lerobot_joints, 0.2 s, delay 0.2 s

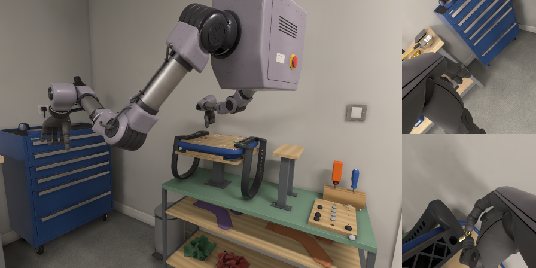R joints 46 15 44 -14 -63 44, 672 -501 1038, 0 0 -100, 66 -75 0, 0, tips 15 35 108, 22 56 109, 5 44 69, -11 41 61, -27 38 55. L joints 24 24 90 24 -77 0, 592 425 1066, 0 0 -100, -100 0 0, 96, tips 15 12 123, 26 -105 124, 5 -106 125, -16 -106 122, -40 -102 103. Torso joints 613. Base. Camera -376 656 1263, 68 -71 -17, -72 -69 2
{"right_j1.pos": 46.3, "right_j2.pos": 15.1, "right_j3.pos": 44.4, "right_j4.pos": -14.4, "right_j5.pos": -63.4, "right_j6.pos": 43.8, "right_grip.pos": 0, "right_thumb_x.pos": 15.1, "right_thumb_y.pos": 34.5, "right_thumb_z.pos": 108.2, "right_index_x.pos": 21.6, "right_index_y.pos": 55.5, "right_index_z.pos": 109.4, "right_middle_x.pos": 5.0, "right_middle_y.pos": 43.6, "right_middle_z.pos": 68.7, "right_ring_x.pos": -11.5, "right_ring_y.pos": 40.9, "right_ring_z.pos": 60.7, "right_little_x.pos": -27.3, "right_little_y.pos": 38.4, "right_little_z.pos": 55.5, "left_j1.pos": 23.8, "left_j2.pos": 24.4, "left_j3.pos": 90.2, "left_j4.pos": 24.3, "left_j5.pos": -76.9, "left_j6.pos": 0.2, "left_grip.pos": 100, "left_thumb_x.pos": 15.0, "left_thumb_y.pos": 12.0, "left_thumb_z.pos": 123.1, "left_index_x.pos": 25.9, "left_index_y.pos": -105.4, "left_index_z.pos": 124.4, "left_middle_x.pos": 5.0, "left_middle_y.pos": -106.2, "left_middle_z.pos": 125.3, "left_ring_x.pos": -16.1, "left_ring_y.pos": -106.4, "left_ring_z.pos": 121.7, "left_little_x.pos": -39.7, "left_little_y.pos": -102.0, "left_little_z.pos": 103.2, "t1.pos": 612.6, "forward.pos": 0.0, "left.pos": 0.0, "turn_left.pos": 0.0}

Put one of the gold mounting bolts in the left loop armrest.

{"right_j1.pos": 45.9, "right_j2.pos": 15.0, "right_j3.pos": 44.7, "right_j4.pos": -14.4, "right_j5.pos": -62.8, "right_j6.pos": 44.3, "right_grip.pos": 0, "right_thumb_x.pos": 15.7, "right_thumb_y.pos": 37.1, "right_thumb_z.pos": 107.3, "right_index_x.pos": 21.7, "right_index_y.pos": 53.3, "right_index_z.pos": 108.7, "right_middle_x.pos": 5.0, "right_middle_y.pos": 43.6, "right_middle_z.pos": 69.1, "right_ring_x.pos": -11.4, "right_ring_y.pos": 40.9, "right_ring_z.pos": 61.1, "right_little_x.pos": -27.0, "right_little_y.pos": 38.0, "right_little_z.pos": 55.9, "left_j1.pos": 23.8, "left_j2.pos": 24.4, "left_j3.pos": 90.2, "left_j4.pos": 24.4, "left_j5.pos": -76.9, "left_j6.pos": 0.2, "left_grip.pos": 100, "left_thumb_x.pos": 15.0, "left_thumb_y.pos": 11.9, "left_thumb_z.pos": 123.1, "left_index_x.pos": 25.9, "left_index_y.pos": -105.4, "left_index_z.pos": 124.4, "left_middle_x.pos": 5.0, "left_middle_y.pos": -106.2, "left_middle_z.pos": 125.3, "left_ring_x.pos": -16.1, "left_ring_y.pos": -106.4, "left_ring_z.pos": 121.7, "left_little_x.pos": -39.7, "left_little_y.pos": -102.0, "left_little_z.pos": 103.2, "t1.pos": 612.5, "forward.pos": -0.1, "left.pos": 0.0, "turn_left.pos": 0.0}
